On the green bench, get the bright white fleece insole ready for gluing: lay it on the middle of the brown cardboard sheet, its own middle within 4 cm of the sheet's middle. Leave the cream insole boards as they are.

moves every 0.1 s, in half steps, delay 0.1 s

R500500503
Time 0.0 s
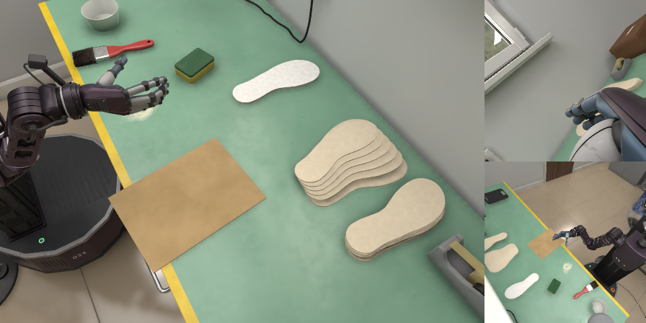C558 R456627376557505582582498443081t513490603i518589604m503590605r489590602l476588586e371680359

Rm500499500
Ri498500500m500484499r500491501l500498501
Ri496500500m500463488r500464495l502480506
Ri496500500m501453468r502446473l505455497
Ri497500500m502465463r502457456l506449473
Rl503468461
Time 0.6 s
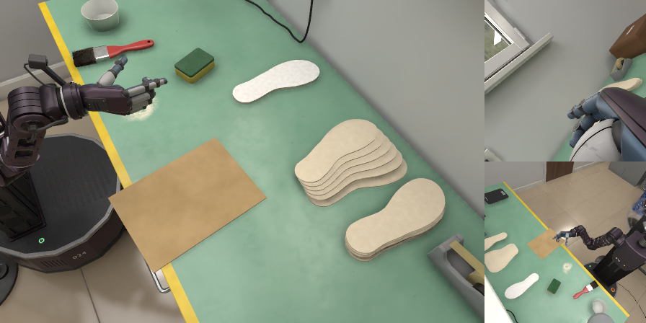C558 R456627376557505582582498443065t513490603i514589604m504545584r490542587l480553589e371680359

Rm501496489l502490471
Rm500499495
Rm500500496r500500496l501500495
R501498501r500501497
R509498505500500503500r500501497e506494487
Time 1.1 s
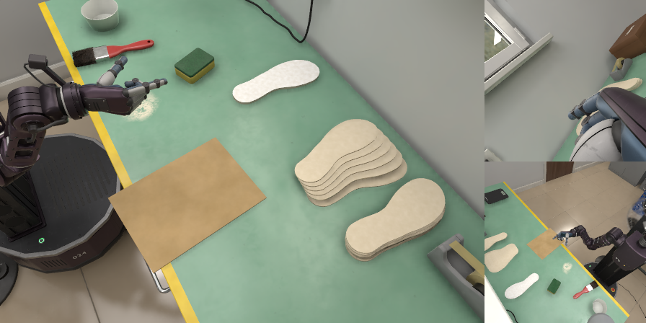C558 R456627376557505582582498443061t513489603i513589604m505537563r491533557l482533551e371680359

R523500513502498507500l500500499e517486472
R539502522502498513500e530476455
R554504527501500517500e543464441
R562510533498504520500e551452430
R567516537495506520500e555438425
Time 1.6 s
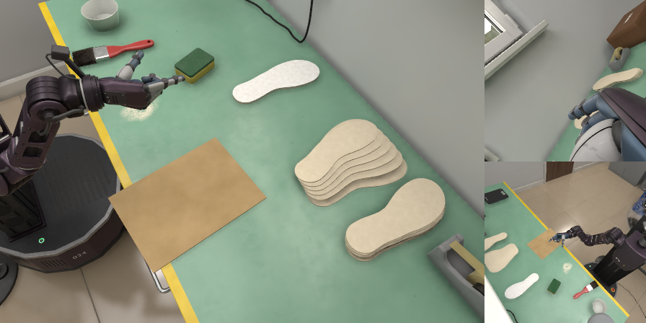C558 R465628380556510582582507443061t513489603i513589604m505537563r491534556l482533550e377676351

R568524535492510520500e559426424
R567530531489514517500e559414427
R561536523485516513500e556408432
R553536513482516508500e553404442
R544534502482516502500e545408454
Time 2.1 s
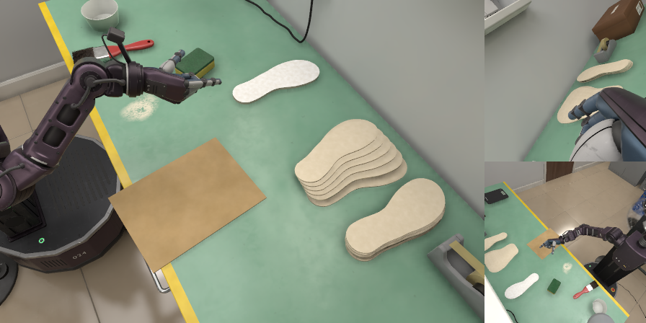C558 R482636387562525575574513434061t513489603i513589604m505537563r491534556l482533550e391657333

R535528494483514501500e537418466
R527522492486510498500e529430475
R518516492489506498500e519450485
R510508495491504498500e511468491
Re504486496
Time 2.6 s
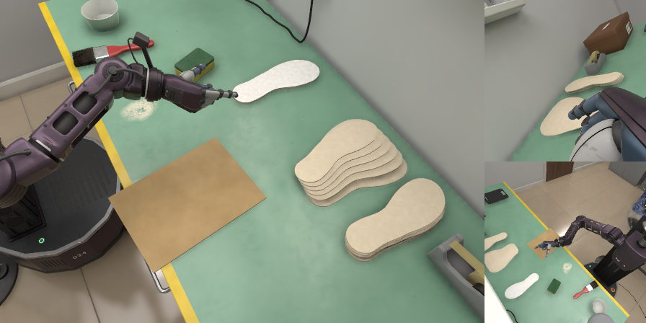C558 R490642385568533565568504427061t513489603i513589604m505537563r491534556l482533550e400638325

hold
R499500501
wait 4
R499498504
hold
hold
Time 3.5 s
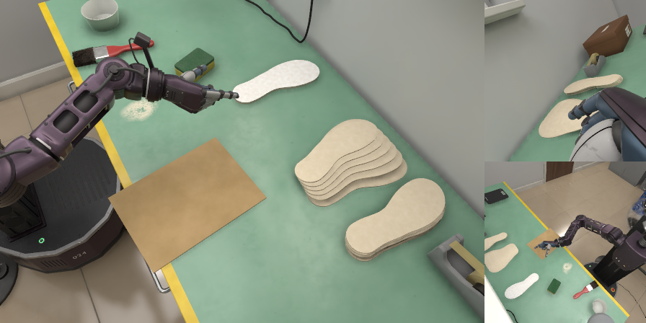C558 R490642385569533564568503426061t513489603i513589604m505537563r491534556l482533550e400636324

R499500501
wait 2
R508506518497502503500
R520516534496502504500
R534524552493504507500
R540532563491506510500
R545538576489506512500
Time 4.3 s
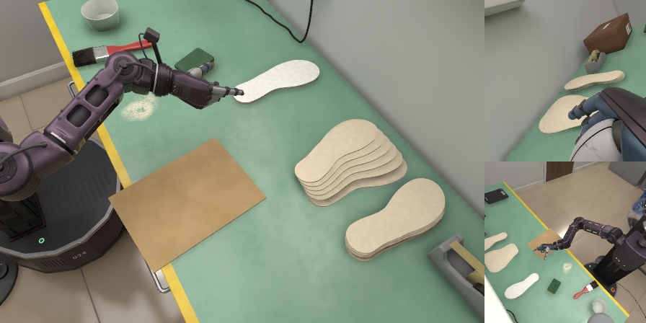C558 R495646392569538562566503425061t513489603i513589604m505537563r491534556l482533550e409643334

R546542580488506513500
R546548580487508515500e549536601
R546552577487508515500
R544554573485508513500
R540556569486508512500
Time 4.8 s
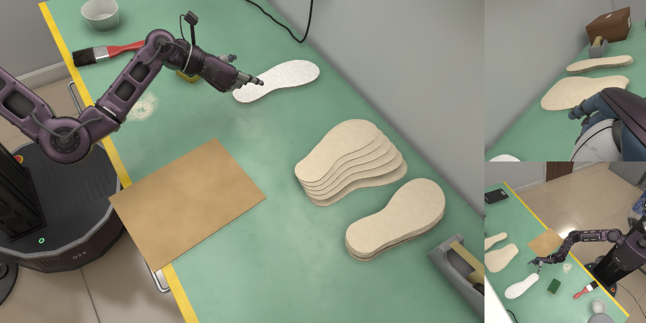C558 R506657410567551553561502421061t513489603i513589604m505537563r491534556l482533550e419651356

R532552557488506513500
R525546544491506510500
R518536530493506507500
R512526522495504506500
hold
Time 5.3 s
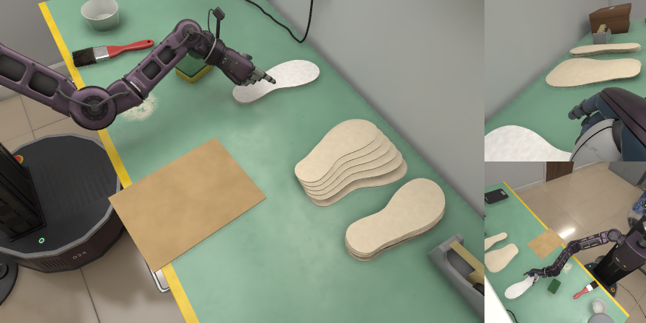C558 R515671423564563544556500417061t513489603i513589604m505537563r491534556l482533550e425653378

R499504504
hold
hold
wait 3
R497496497
hold
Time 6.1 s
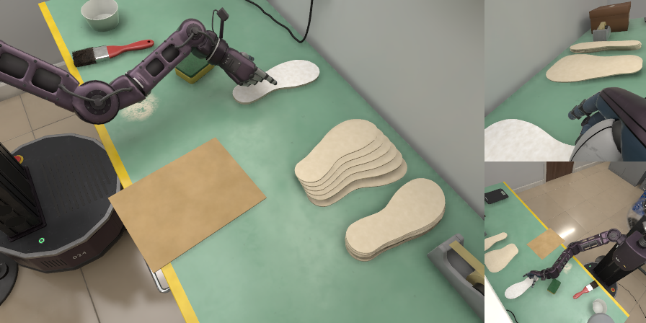C558 R516672424563564543556500417061t513489603i513589604m505537563r491534556l482533550e425653379

hold
hold
R504506504497500503500
R513516506495500506500
R519528509493500510500
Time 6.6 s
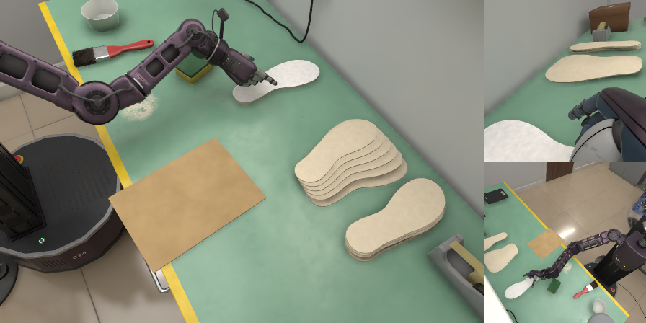C558 R516672424563565543556500417061t513489603i513589604m505537563r491534556l482533550e426653379

R522536512492498512500
R516536509493498510500
R507530504495500506500
R501520501497500503500
R499510501499500501500
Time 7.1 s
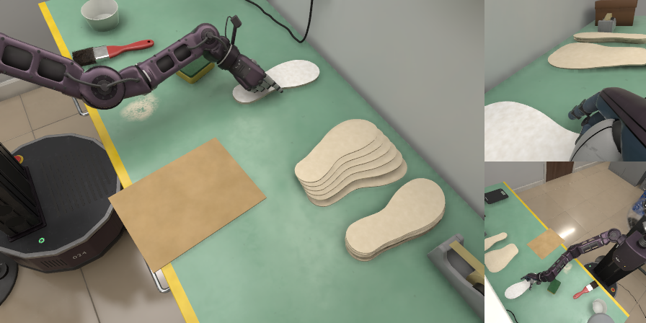C558 R521682426557573539557500418061t513489603i513589604m505537563r491534556l482533550e427650388

R497504500
hold
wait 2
Rt500511501i500489501
Rt500512501
Rt500514501i500486501
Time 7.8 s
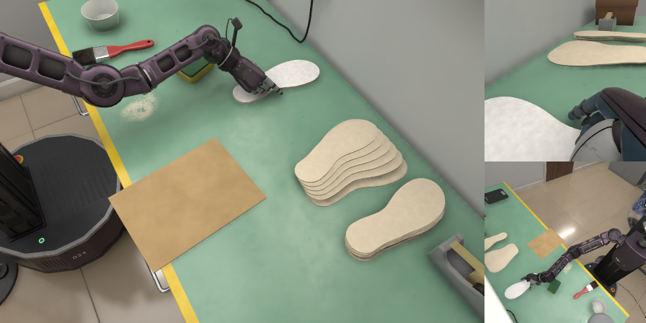C558 R521682426556573539557500418057t513492604i513586605m505537563r491534556l482533550e428650388

Rt500512500i500487500
Rt500513500i500487500
Rt500512500i500488500
Rt500504500i500496500m500500499
Rt499507500i500494500m500500497r500500498l500500498
R497498500
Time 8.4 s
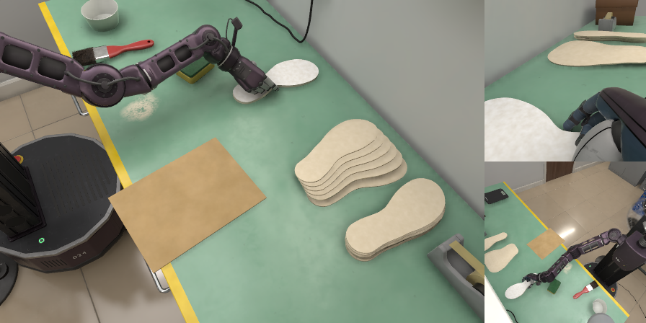C558 R521682426556573539557500418037t514505605i513572605m505537562r491534555l482533550e428650388

R497492500m500500497r500500497
R497478500m500500497l501500498e505492488
R496460496501500499500r500500498
R491444489504500496500i501494500m500500497r500500498l500500498
R486438479504500493500t500506500i500494500
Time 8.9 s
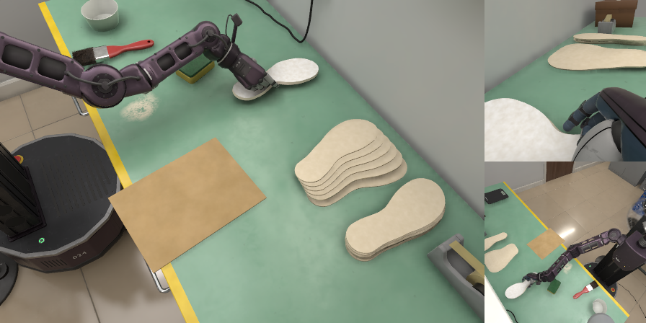C558 R520678426556573539557500418034t513507605i512570605m505537558r492534552l483533547e428649386

R482444475505500491500t500506500r500501498l500501499
R482460473505500491500t500506500i500494500l500501499
R485476478504500493500t501506500i501494500
R491488489r500501499
R496496499501500499500t500507499i500494499
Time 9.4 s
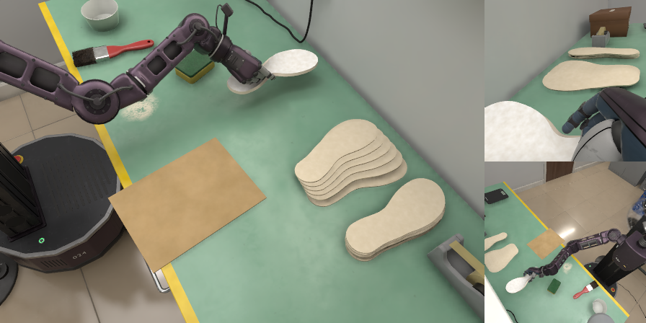C558 R517667420561568542557500418030t513510605i512567606m505537556r492534550l482534545e427650376

Ri500494499
Rt500507499i500494499
Rt500506499i501494499
R496498499t500506500
R487494485503500497500i501494500
R476488464504502493500
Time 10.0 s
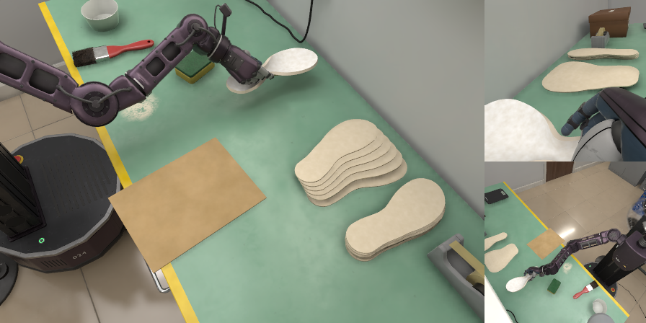C558 R517666419561567542557500418024t513514604i513564605m505537556r492535549l482534545e427650376

R463486442505502491500t500506499i500494500e477506425
R454486428505502491500t500507499i500494499e470500408
R448488415505502491500i500494499
R442488406507502493500t500505499i501495499
R439490401505502494500t500503500i501497500m500500501r500500501
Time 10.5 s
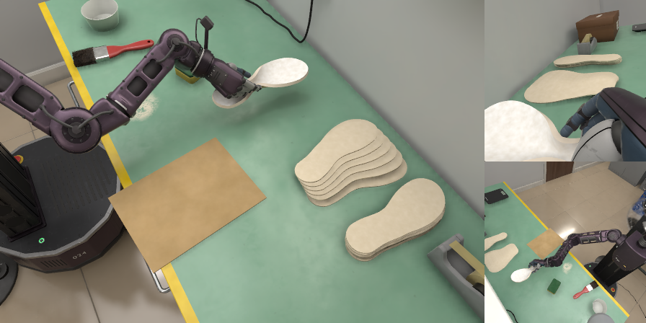C558 R508664404566561544555500417020t513516604i512561605m505537556r492535549l482534545e420651357

R437492402501504496500t500502500m500500502r500499502l500500501e444456389
R440496402i500498500l500500502e446436393
R442500404500504500500t500502500i500498500m500500502r500499502e447418400
R446502413m500500502r500500502
R454504428499502501500m500500502r500500502l501499501e457424437
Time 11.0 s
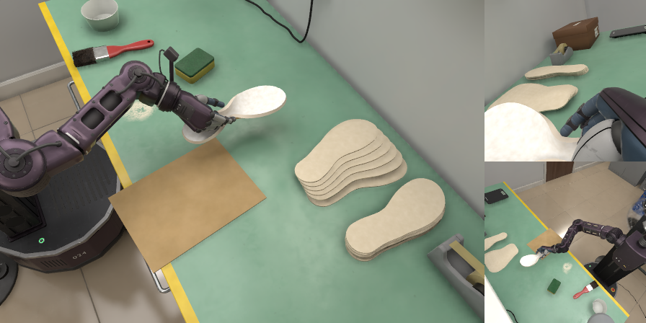C558 R492662379569558543553500415022t513515605i513563605m505537558r492534551l482534547e406639329

R456506435497502503500m500500502l501499501e445464453
R451510426497502506500r500500501e419508461
R445516409496504507500t500503500i500497500l500500501e396530465
R442522398495504509500m500500501r500500501e387542475
R445528403492504509500e393542486
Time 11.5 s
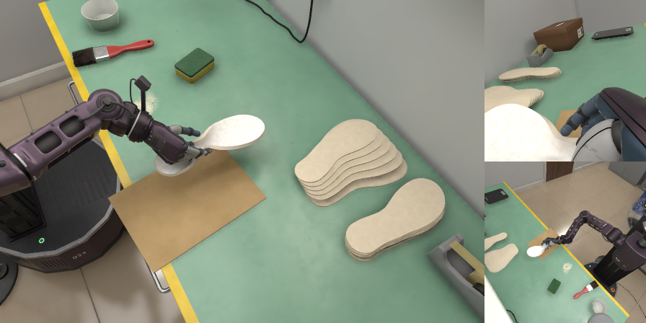C558 R480665360568561542552501414024t513514605i513564606m505536560r492534554l482533548e388633317

R452540419491504510500e414540500
R462548438492504512500e439528504
R476550461493502510500
R486546479496502507500
R494534492
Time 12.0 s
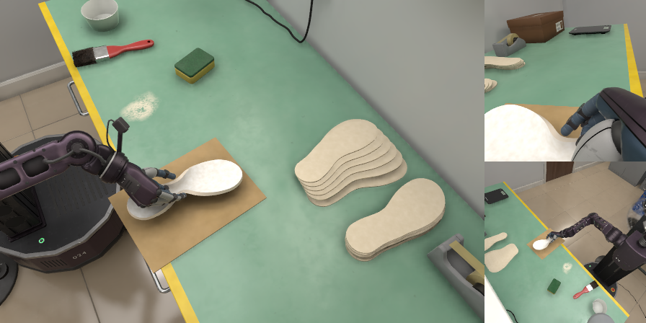C558 R469675340563569536550500413024t512513605i512564606m505536561r492534554l482533549e369640316

R499518499499500501500
R500508500499500501500i500496499
hold
Rt499509499i501492499m500500499
Rt499510499i501490499m500500498r500500498l500500498
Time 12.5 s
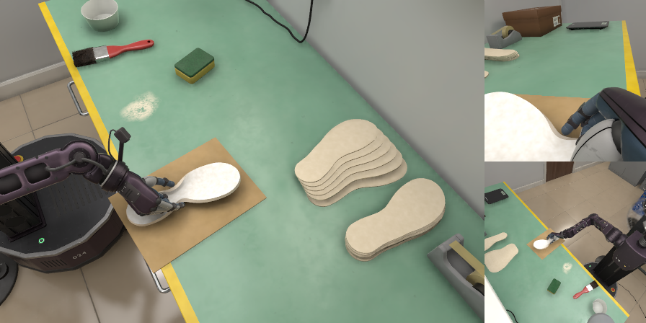C558 R468680339562570535549500413027t514512605i512566606m505536561r492534554l482533549e368642316

R500502503m500500497
Rt499509499r500500498
Rt498507499i500494499m500500498r500500498l500501498
Rt498505499i500496499r500501498
Rt498504499r500501499
Rt498503500i500497500m500500501r500500501l501500501
Rt498499501i500501501l500500501
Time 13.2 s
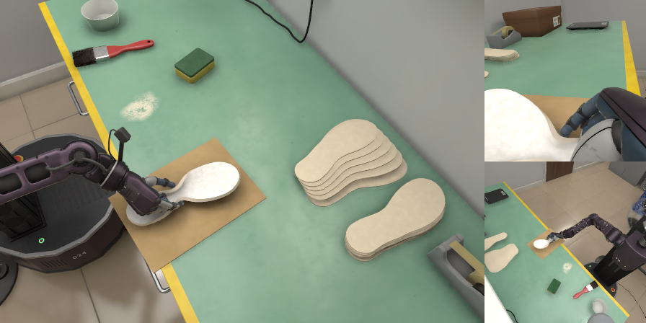C558 R468680339562570535549500413023t515514605i513563605m505536557r492535551l482534546e368642316

R500500500t498487501i500513501m500500503r500499502l500499502
Rt498479499i500522499m500500504r500499503l500499503
R501498501t499482497i500520497l500499503
R502496504t500485496i501514496
R500494503t500494498i500504498r500500501
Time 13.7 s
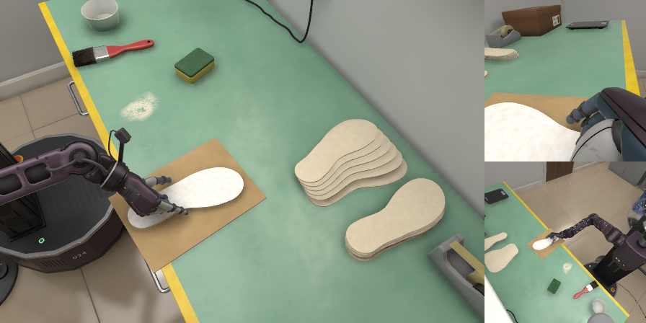C558 R468680339562571535549500413054t512494604i512586605m505536562r492533554l482533549e368642316

R500494503t500499500i500501500
hold
R500494503
R500488503
R500476503
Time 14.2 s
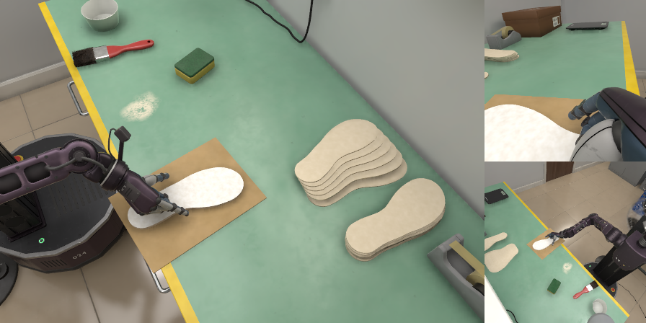C558 R468679339562571535549500413061t512489603i513589604m505536562r492533555l482533550e368642316

R499464501e494502500
R497448500501500496500e489504501
R494434500504500493500e485512505
R491432498505500491500e482512505
R491436498507500490500
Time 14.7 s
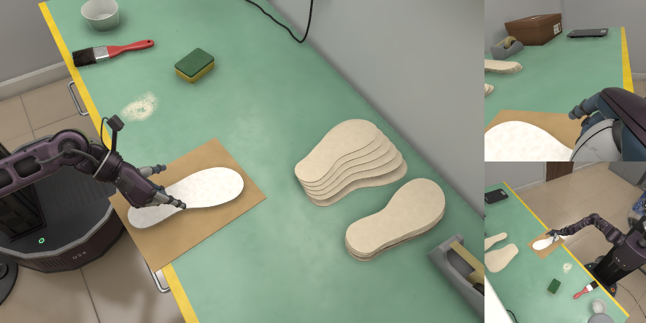C558 R467668339563569536549500413061t512489603i513589604m505536562r492533555l482533550e366642316

R493452496505500488500
R494464497504500490500e486512506
R496480499503500494500e490512508
hold
hold
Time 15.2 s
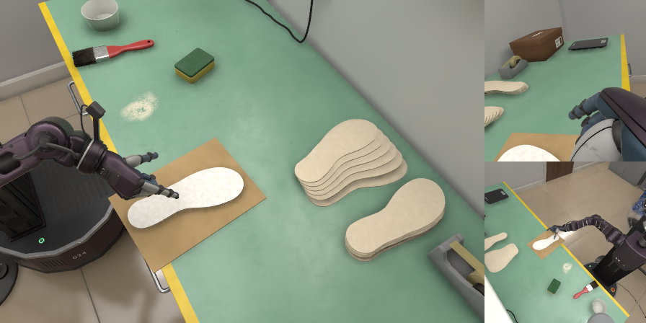C558 R465656338568562539549500413061t512489603i513589604m505536562r492533555l482533550e362644317

hold
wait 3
R502500504
R503500506
hold
hold
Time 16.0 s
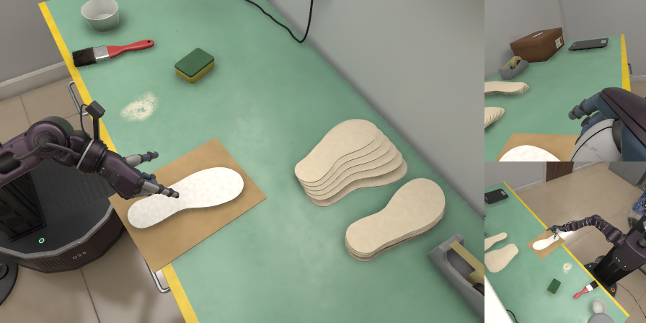C558 R466656338569562539549500413061t512489603i513589604m505536562r492533555l482533550e362645318

hold
hold
hold
hold
hold
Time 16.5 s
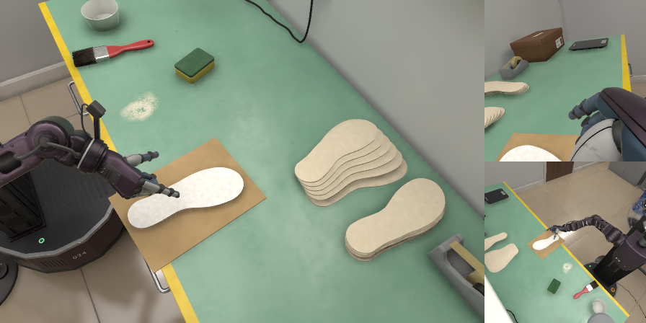C558 R466656338569562539549500413061t512489603i513589604m505536562r492533555l482533550e362645318

hold
hold
hold
hold
hold
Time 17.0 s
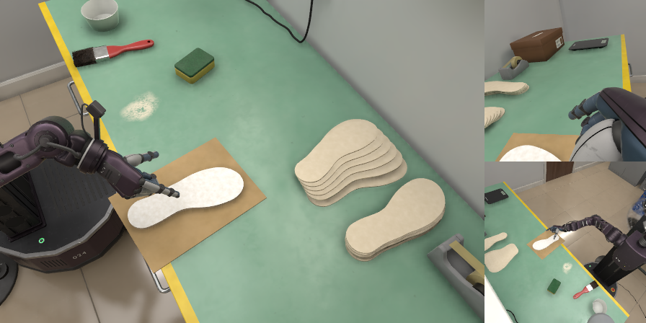C558 R466656338569562539549500413061t512489603i513589604m505536562r492533555l482533550e362645318

done
